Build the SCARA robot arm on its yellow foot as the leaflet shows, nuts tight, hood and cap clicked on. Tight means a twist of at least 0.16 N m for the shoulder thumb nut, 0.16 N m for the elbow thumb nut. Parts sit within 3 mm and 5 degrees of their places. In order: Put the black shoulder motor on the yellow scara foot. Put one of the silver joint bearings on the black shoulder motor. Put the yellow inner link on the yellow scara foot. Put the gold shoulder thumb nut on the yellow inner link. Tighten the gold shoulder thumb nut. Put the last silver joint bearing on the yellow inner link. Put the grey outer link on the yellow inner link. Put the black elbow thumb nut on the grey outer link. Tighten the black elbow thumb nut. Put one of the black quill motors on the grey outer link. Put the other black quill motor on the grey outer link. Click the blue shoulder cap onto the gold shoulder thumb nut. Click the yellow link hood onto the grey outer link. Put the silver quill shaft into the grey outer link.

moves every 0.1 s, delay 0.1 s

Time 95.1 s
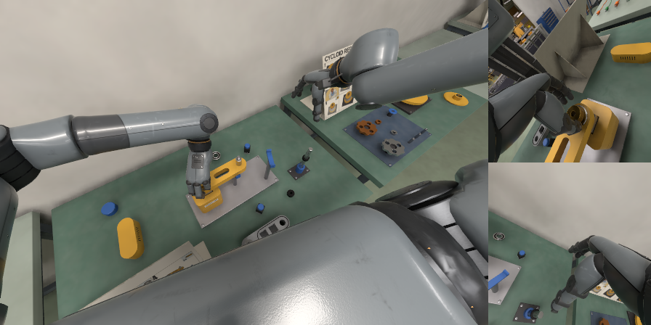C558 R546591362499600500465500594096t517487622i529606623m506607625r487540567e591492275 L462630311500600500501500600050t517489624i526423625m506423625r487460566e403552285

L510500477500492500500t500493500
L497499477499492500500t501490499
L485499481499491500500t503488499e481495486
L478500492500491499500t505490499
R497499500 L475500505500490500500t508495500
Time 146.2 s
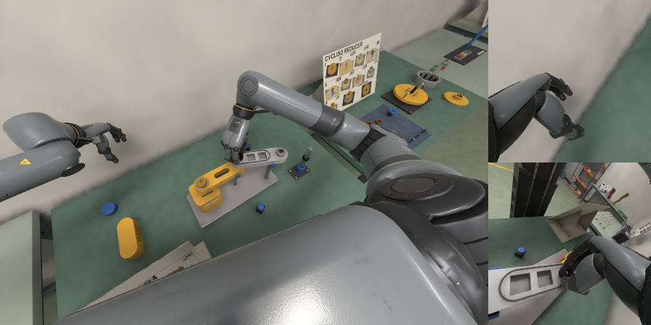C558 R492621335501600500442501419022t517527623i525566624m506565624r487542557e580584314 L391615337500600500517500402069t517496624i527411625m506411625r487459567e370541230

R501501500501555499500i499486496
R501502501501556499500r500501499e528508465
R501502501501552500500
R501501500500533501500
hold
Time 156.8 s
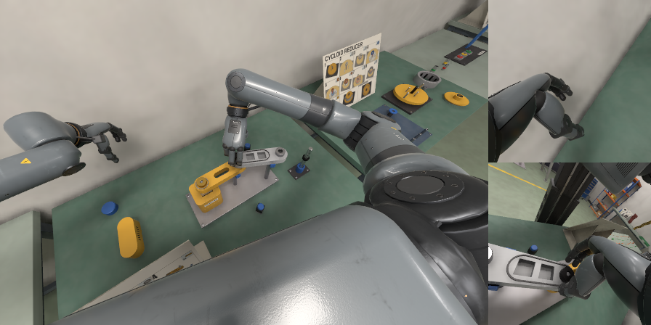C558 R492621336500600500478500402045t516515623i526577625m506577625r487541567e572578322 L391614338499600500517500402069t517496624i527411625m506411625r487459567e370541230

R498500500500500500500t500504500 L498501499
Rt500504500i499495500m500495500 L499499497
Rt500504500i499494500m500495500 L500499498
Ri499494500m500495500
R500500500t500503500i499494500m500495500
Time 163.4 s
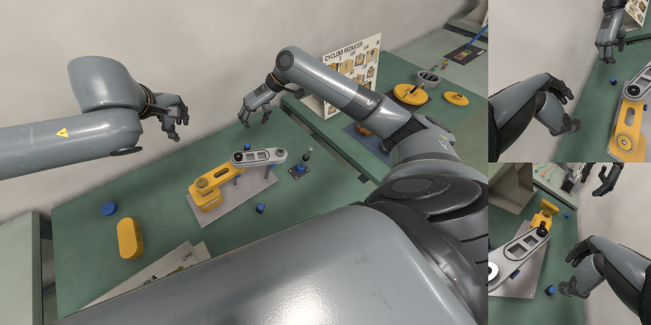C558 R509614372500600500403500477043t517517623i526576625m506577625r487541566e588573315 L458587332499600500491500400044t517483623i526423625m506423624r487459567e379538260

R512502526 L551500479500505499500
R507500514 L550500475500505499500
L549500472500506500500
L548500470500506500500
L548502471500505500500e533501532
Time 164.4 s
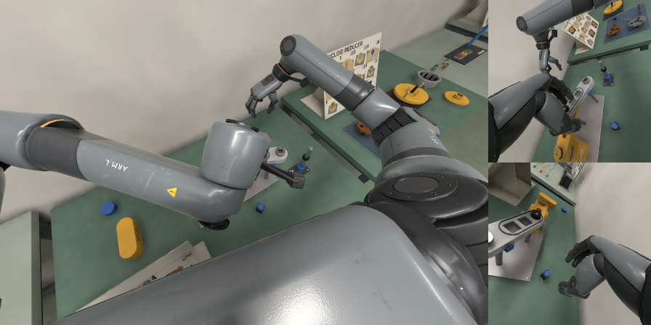C558 R513614381501600500403501477043t517517623i526576625m506577625r487541566e585572317 L506594307499600500473500404044t517483623i526423625m506423624r487459567e408542289

L512552491500505499500e514525504
L505555496500506499500
L501556499500505499500
L500556500500505499500e502528495
L500556500500505500500e502526495
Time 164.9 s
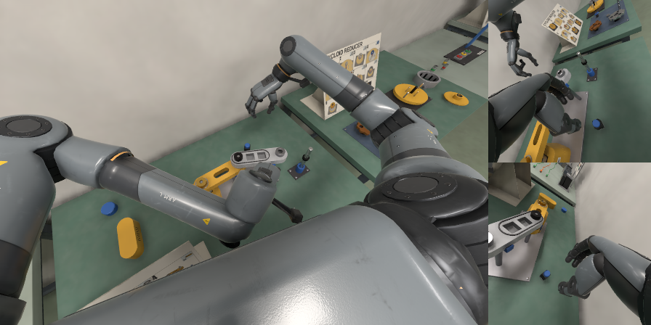C558 R513615381500600500403500477043t517517623i526576625m506577625r487541566e585573317 L513624303500600500463500407044t517483623i526423625m506423624r487459567e416559291

L500555500500505500500e505525495
L499553500500505499500e505524494
L499543500500504499500
L499532500500503499500
L499517500
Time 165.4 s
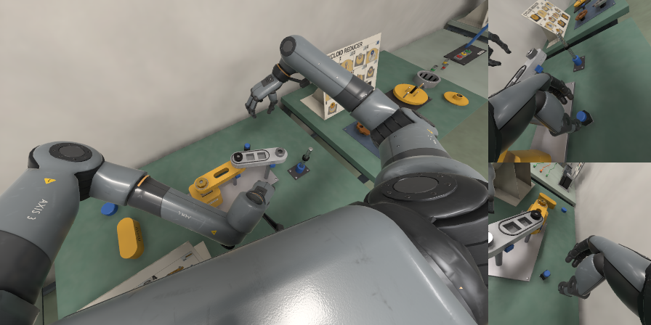C558 R513615381500600500403501477043t517517623i526576625m506577625r487541566e585573317 L513651303500600500455499411044t517483623i526423625m506423624r487459567e418570288

L499505500
hold
hold
hold
Le505490506
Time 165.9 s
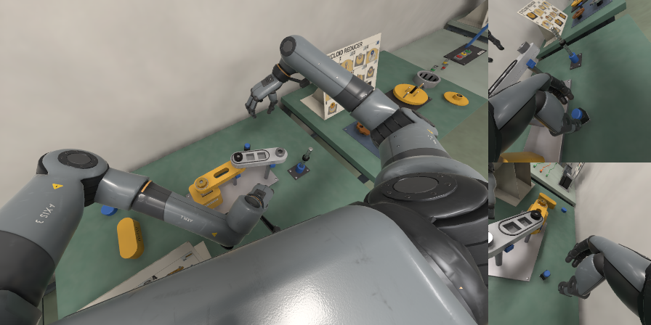C558 R513615381500600500403500477043t517517623i526576625m506577625r487541566e585573317 L513653303500600500455500411044t517483623i526423625m506423624r487459567e418571288

Le514475514
L500500500e521464518
Le526462517
L500501500500500501500e530461515
Le530464511
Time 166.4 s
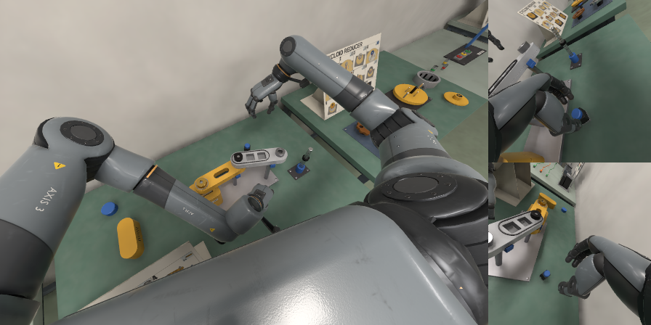C558 R513615381500600500403500477043t517517623i526576625m506577625r487541566e585573317 L513654303501600500455500411044t517483623i526423625m506423624r487459567e426558294

L499500499e533463508
Re502498500 Le534465505
Le536469501
Le536471498
L499500500e524479498
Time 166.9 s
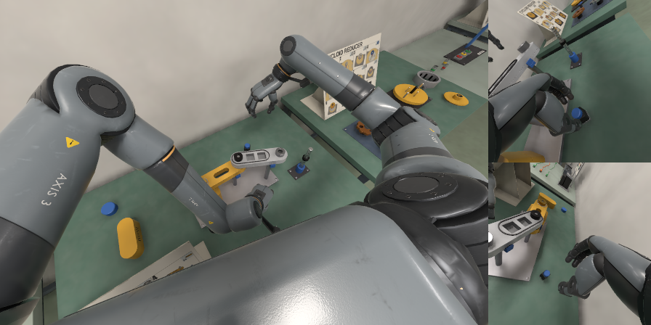C558 R513615381500600500403501477043t517517623i526576625m506577625r487541566e586572317 L513654303500600500455500411044t517483623i526423625m506423624r487459567e443540298

hold
hold
hold
hold
L500512503t500497500i500503500m500503500e490518502
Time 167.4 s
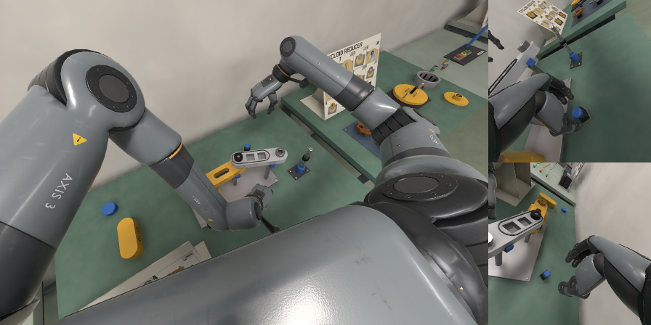C558 R513615381501600500403501477043t517517623i526576625m506577625r487541566e586572317 L513654303500600500455500411044t517483623i526423625m506423624r487459567e450535298

Re500501500 L500524506t500496500i500502500m500501500e483536502
L499528505t501485498i499507499m500507499r500500498e483541500
L499524502t500499500i500501500m500501500r500501500e486535498
L499515499500500500500t500490498i500506499m500506499r500500499e492522498
Lt499505501i500499501m500500501r500500501
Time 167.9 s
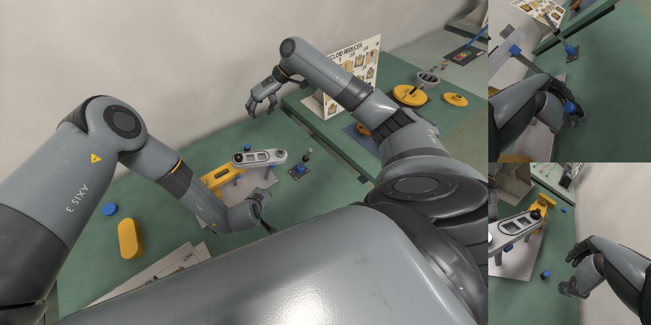C558 R513616381501600500403501477043t517517623i526576625m506577625r487541566e586573317 L513666305500600500455500411031t517475623i526428624m506428624r487460566e443552298

hold
hold
Lt500498500i500503500m500503500
Lt500495500i499506500m500506500
Li499506500
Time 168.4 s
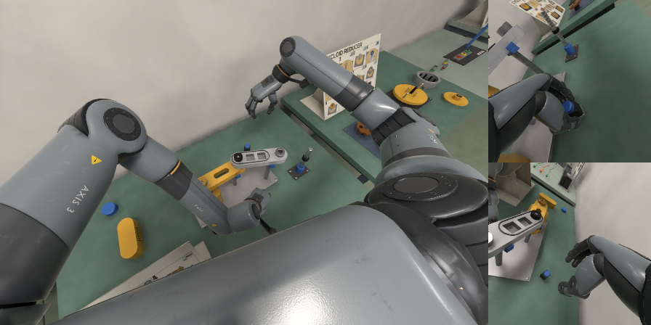C558 R513615381500600500403500477043t517517623i526576625m506577625r487541566e585572317 L513666305500600500455500411031t517477623i526429625m506429625r487460567e442552298

Lt500496500i499506500m500500499
Li500503499m500502499
Lt501487497i499507498m500507498r500500498
Lt503478493i499512496m500512496r500500497
Lt503475491i499513496m500512496
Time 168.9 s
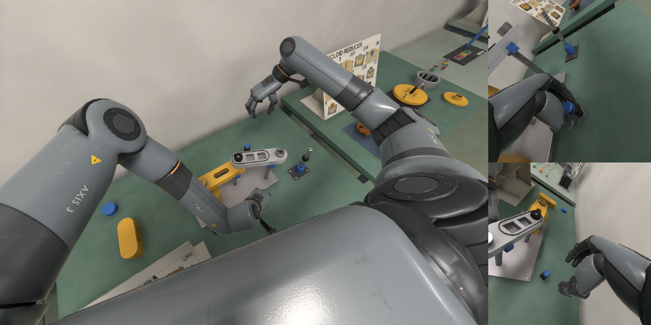C558 R513615381500600500403500477043t517517623i526576625m506577625r487541566e585572317 L513666305500600500455500411024t516473624i525433625m506433624r487460566e442552298

L500498500t503475492i499514496m500513496r500500497
L500491500500498500500r500500497e493500500
L500481500500496500500m500513495e484498500
L500468500500494500500t503475491m500512495r500500497e476497499
L501457500500492500500e471499497
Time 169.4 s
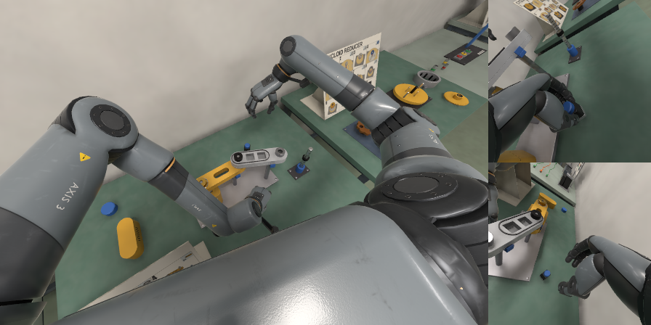C558 R513615381500600500403500477043t517517623i526576625m506577625r487541566e585572317 L513660305500600500458500409022t516473623i525434625m506434625r487460561e439551297

L500452500500490500500e469502495
L500450500500489500500r500499498e480493497
L500450501500489500500
L500450503500490501500
L498450507500489501500r500499498e494474499
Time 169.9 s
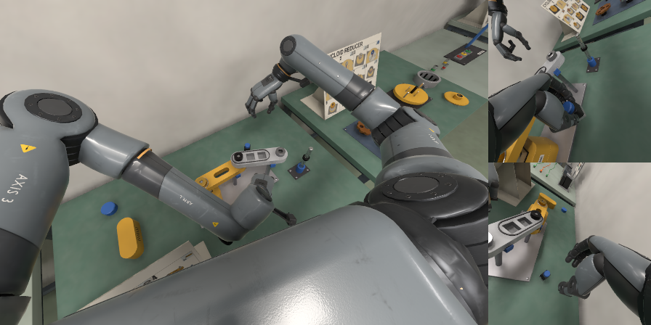C558 R513615381500600500403500477043t517517623i526576625m506577625r487541566e586572317 L513634305500600499476499403022t517473623i525434625m506434625r487459558e426547296

L496452512500489500500e494472498
L494457522500489500500
L491465531500489500500
L488478539500489501500
L487489545501489501500e495493498
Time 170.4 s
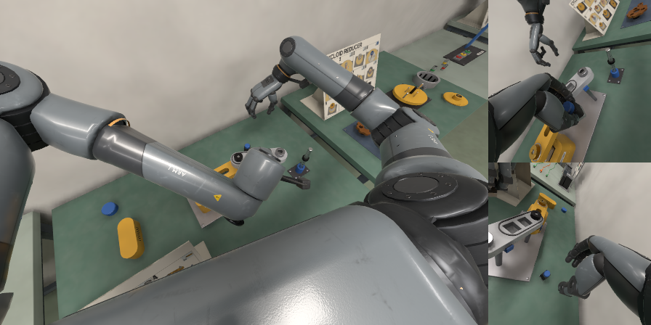C558 R513615381500600500403500477043t517517623i526576625m506577625r487541566e585573317 L508612318500600499498499400022t517473623i525434625m506434625r486458556e421535294

L486495547501490500500e496497498
L487499543501491500500e497499499
L490505530500492500500
L494509518500494500500
L497508507
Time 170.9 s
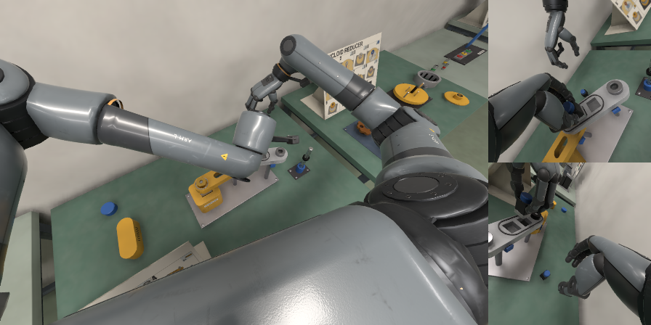C558 R513614381501600500403501477043t517517623i526576625m506577625r487541566e586572317 L503612336500600499513499401022t517473623i525434625m506434625r486458556e421534294

L499502502
hold
hold
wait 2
L500501499501501501500
L500503499502502502500
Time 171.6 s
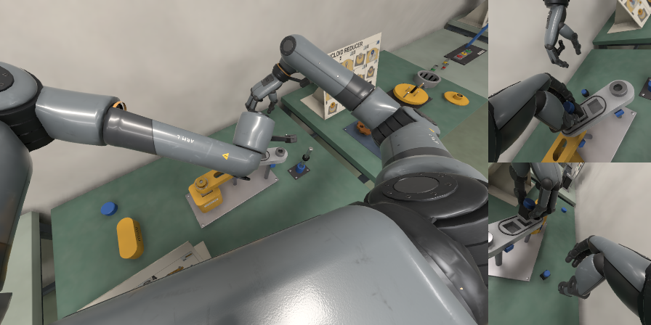C558 R513615381500600500403500477043t517517623i526576625m506577625r487541566e586572317 L502613338499600500514500401022t517473623i525434625m506434625r486458556e421536294

L500505499
L500505500
L500505500
L500505500
L500506500m500513494r500499500
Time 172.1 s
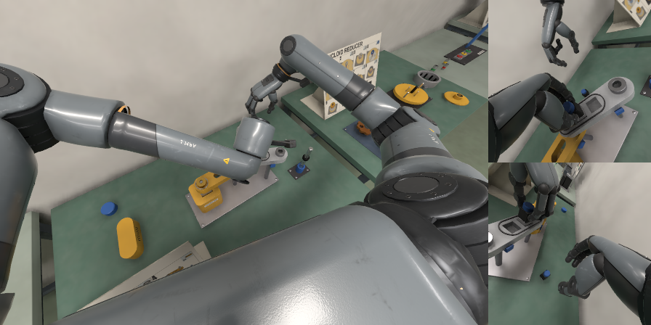C558 R513615381500600500403500477043t517517623i526576625m506577625r487541566e586572317 L502616338498600501513501401022t517473623i525434625m506434625r486458556e422537295

L500505499
L500505499
L500505500
L500505500
L500505500
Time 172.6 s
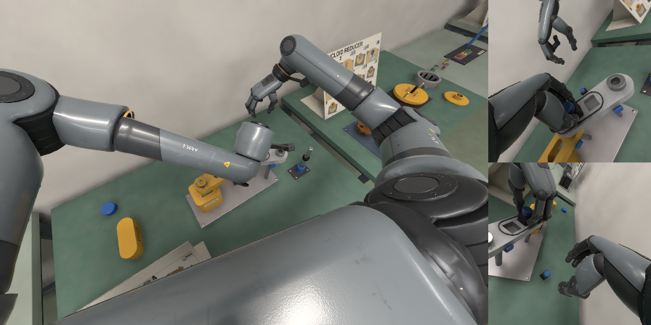C558 R513615381500600500403500477043t517517623i526576625m506577625r487541566e586572317 L502619338498600501513501401022t517473623i525434625m506434624r486457556e422539295

L500505499
L500506499
L500506499500500500500
L500499500
hold
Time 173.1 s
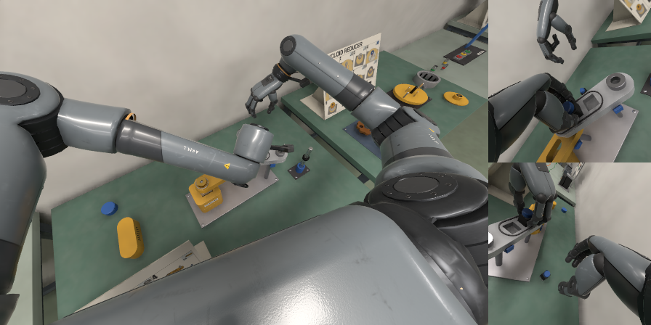C558 R513614381501600500403501477043t517517623i526576625m506577625r487541566e586572318 L502620338498600502513502401022t516473623i525434625m506434624r486457556e423540296

hold
hold
hold
hold
Ri500501500 L500501500t502487497i500507499m500507498
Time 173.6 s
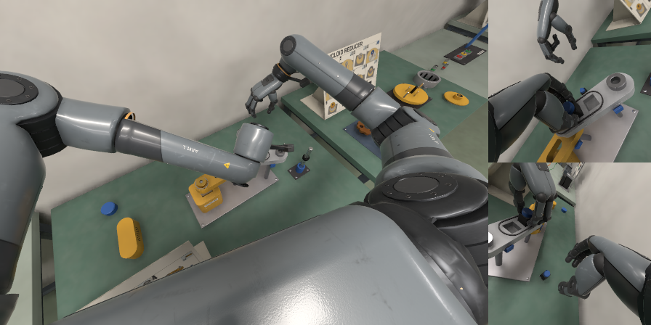C558 R513614381500600500403500477043t517517623i526576625m506577625r487541566e586572317 L502620338498600502513502401022t516473623i525434625m506434624r486457556e422540295

Lt501500500i500501500m500501500
L500500500t500501500i500499500m500499500
R499502500 L500499500t500501500i500498500m500498500
R497510499500503500500 L500495500t500501500i500498500m500498500
R493521497500506500500 L500489500t500502500i500497500m500497500
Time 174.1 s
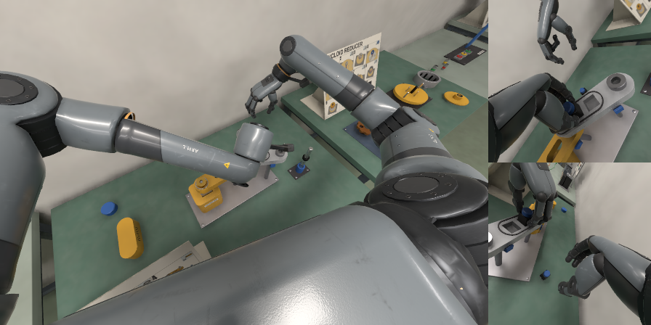C558 R513615381500600500403500477044t517517623i526577625m506577625r487541566e585572317 L502620338498600501513502401027t516475623i525432625m506432625r486457556e422540295

R489533495500509500500 L497479500500499500500t500508500i501492500m500492500r500502504
R486541494500512500500 L490473500500496500500t500513500i501487500m500487500r500503506
R484544494500513500500 L472482500500491500500t500516500i502484499m500484500r500503507e481487492
R484545495501513500500 L454497500500486500500t500515500i501485499m500485500r500501506e472492488
R484545495501513500500 L445505500500485500500m500490500r500500504e468498485
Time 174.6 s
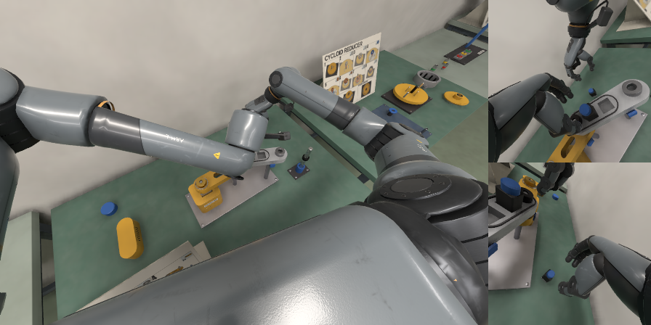C558 R506635379500600499400500496044t517517623i526577625m506577625r487541566e584580314 L494611338498600502522502402057t516490624i527416625m506416625r487460563e417535293

R486542495501513500500 L443507500500484500500e467500483
R490534496501510500500 L444507500499484500500r500500501e468500481
R495525497501507500500 L445506500499484500500r500500501e471500480
R498513499 L445506500500484501500e472499479
R500505499 L445506500500484501500e473499478
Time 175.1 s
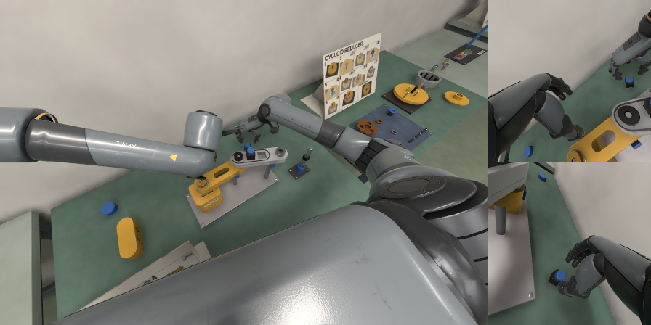C558 R501652377500600500401500514044t517517623i526577625m506577625r487541566e582589309 L464614338499600501549501413072t516498623i528409624m506409625r487460566e400534283

R500500500 L445506498499485500500e476500477
L444506497500484500500e477499476
L445506494500484500500e479499475
L446506491500484500500e479499473
L446506488500485500500e480500471
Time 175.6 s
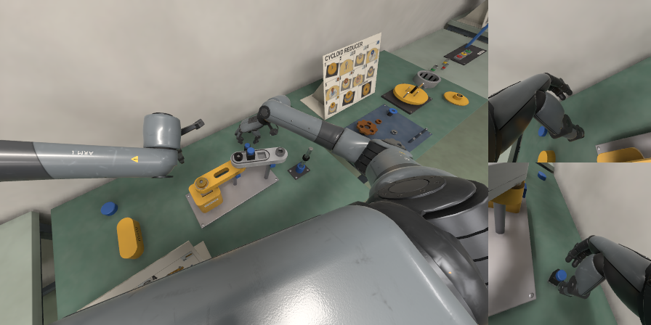C558 R501653377500600500401500514044t517517623i526577625m506577625r487541566e582589309 L434617336499600500572501431072t516498623i528409624m506409625r487460566e387534270

L447506486500485501500e482500472
L447507482500484501500e484499471
L448506480500484500500e486498470
L449506478499484500500e487498469
L450505476500484500500e490497470
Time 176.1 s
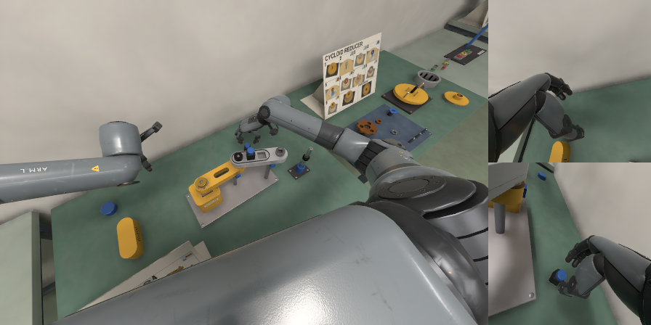C558 R501653377500600500401500514044t517517623i526577625m506577625r487541566e582589309 L406621327499600500589501455072t516498623i528409624m506409625r487460566e377533254

L451506475500484500500
L451506475500484500500
L451509475500484500500
L452513476500484500500
L456521477500485501500e498503488
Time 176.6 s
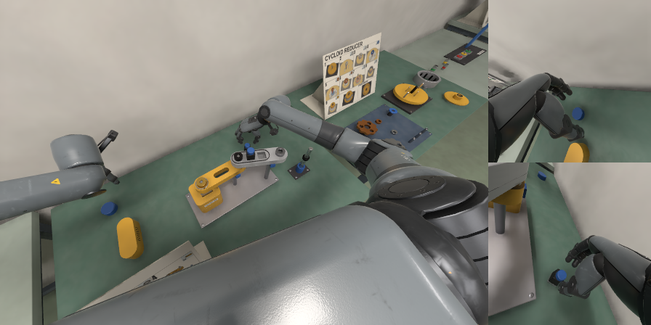C558 R501653377500600500401500514044t517517623i526577625m506577625r487541566e582589309 L380625313500600500599500483072t516498623i528409624m506409625r487460566e372533237

L460529479500485501500
L468538484500484500500
L476546488500484500500
L486551493500485500500
L493551496500485500500e504528529
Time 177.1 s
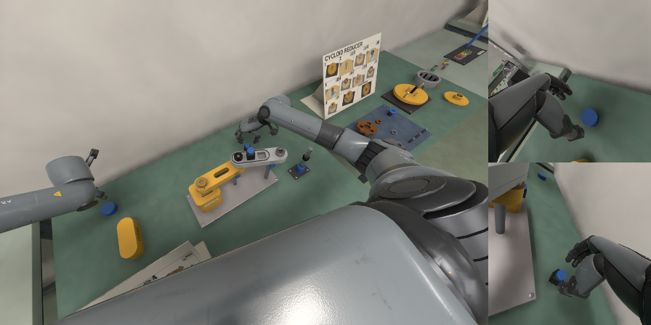C558 R501653377500600500401500514044t517517623i526577625m506577625r487541566e582589309 L362644304500600500599500512072t516498623i528409624m506409625r487460566e371539237

L498542499500488500500
L500530500500491501500
L501516500
hold
hold
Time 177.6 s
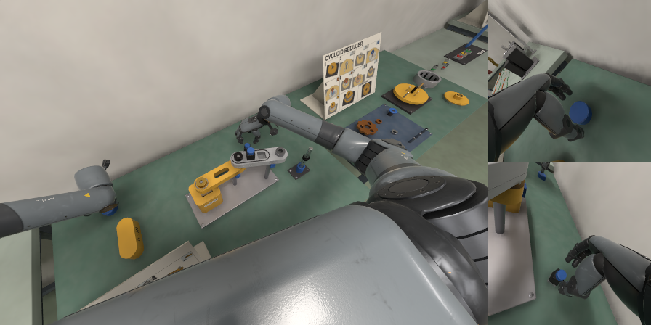C558 R501653377500600500401500514044t517517623i526577625m506577625r487541566e582589309 L361661303500600500596500528072t516498623i528409624m506409625r487460566e374550247

hold
hold
hold
Re504488506
Re507477513
Re507473515
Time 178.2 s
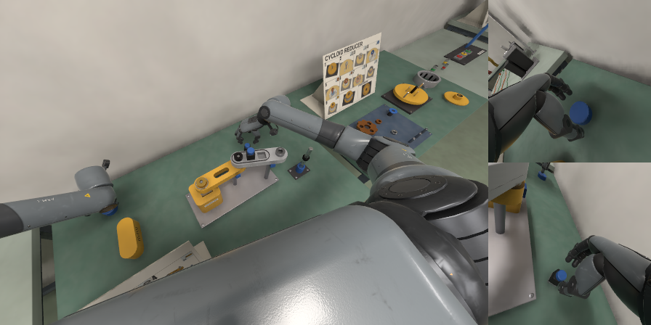C558 R501653377500600500401500514044t517517623i526577625m506577625r487541566e582587310 L361661303499600500596501528072t516498623i528409624m506409625r487460566e374550247

R500500500e505474514
Re503474513
Re501475513
Re500477511
R500499500500501501500
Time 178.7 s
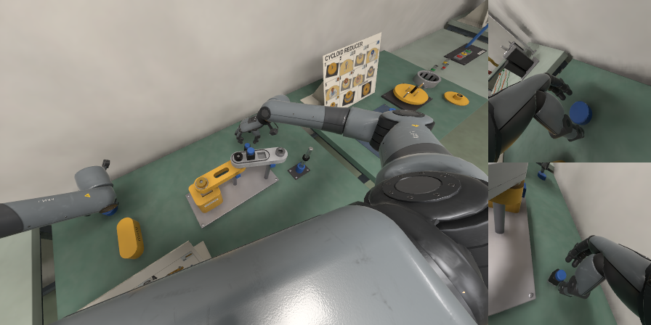C558 R500653377500600500401500514044t517517623i526577625m506577625r487541566e585573318 L361661303499600500596501528072t516498623i528409624m506409625r487460566e374550247

hold
hold
hold
R498513500500499499500t500504501i500496500m500496500
R496526501t500505500i500497500m500497499
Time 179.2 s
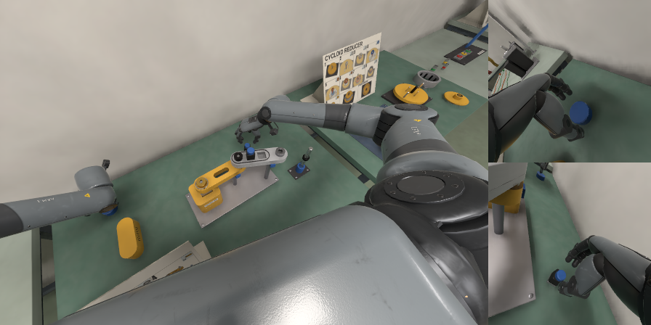C558 R500655377500600500401500515042t517517623i526576625m506576625r487541566e584571319 L361661303499600500596501528072t516498623i528409624m506409625r487460566e374550247

R497529500499499500500t501516498i499492499m500492498r500500498
R499524501t500502500i500498500m500498500r500500501
R500514500t500498500r500500501e494505501
R500505499t500494501m500502501
Rt500497500
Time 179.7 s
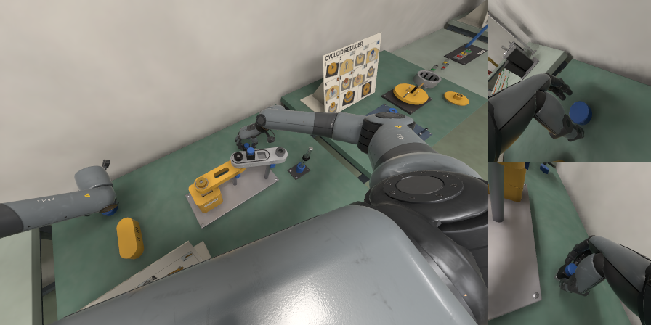C558 R499665377500600499401500514033t517523623i526572625m506571625r487541567e579577319 L361661303499600500596501528072t516498623i528409624m506409625r487460566e374550247

Rm500501500
Rt500503500i500497500m500497500
Rt500505500i500495500m500495500
Ri499495500m500495500
Rt500504500i500499500m500498500
Rt500504500m500501500
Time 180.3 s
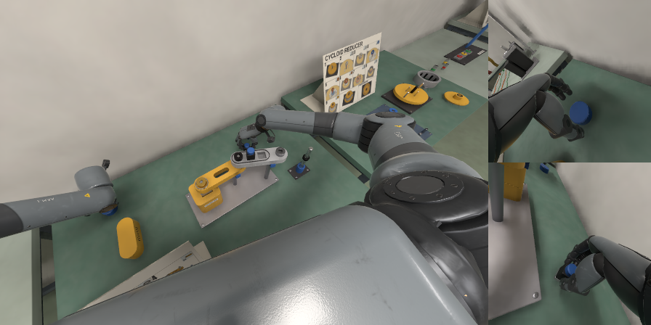C558 R499665377500600500401500514027t517525623i525569625m506568625r487541567e579576319 L361661303499600500596501528072t516498623i528409624m506409625r487460566e374550247

Rt500504499i500496499m500497499
Rt501513496i499491498m500491497r500500497
Rt502522492i499486496m500487495
R500498500500499500500t502524492i499487496r500500497
R500489500500495500500t503524492i499487496m500488495r500500497
R500478500500491500500t503524492r500500497
R499464501500483500500r500500497
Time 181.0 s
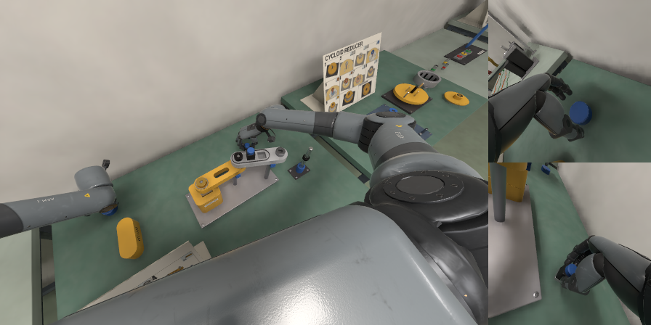C558 R500662377500600500400500509022t517528623i525567624m506566624r487541562e580575320 L361661303499600500596501528072t516498623i528409624m506409625r487460566e374550247

R499454500500476500500r500500497 L500500499
R499447500500473501500
R499446500500471501500r500501497e492479512
R500446499499471500500
R502446498499471500500
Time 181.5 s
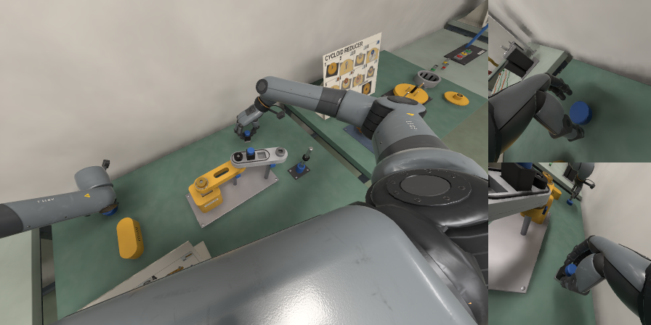C558 R500640377500600501405500469022t517528623i525567624m506566624r487541559e578567324 L361661303499600500596501528072t516498623i528409624m506409625r487460566e374550247

R507447496499471500500r500501499
R512449493500471500500
R522458486500471500500e503480503
R532469479499471500500
R537483472499471499500
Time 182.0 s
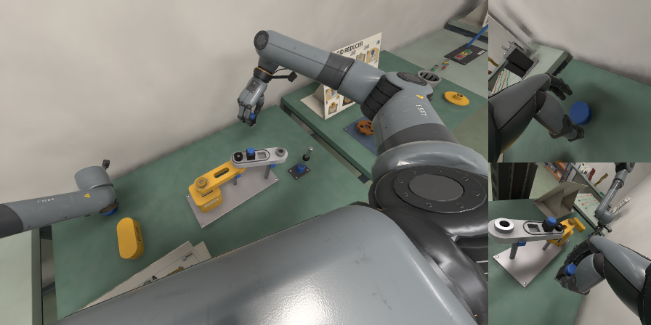C558 R505614374500600501433500425022t517528623i525567624m506566624r486542557e576557327 L361661303500600500596501528072t516498623i528409624m506409625r487460566e374550247

R535493465499471499500
R521499456499471499500
R505499451500471500500e511495494
R491500450500471499500e504496498
R485500453499473499500
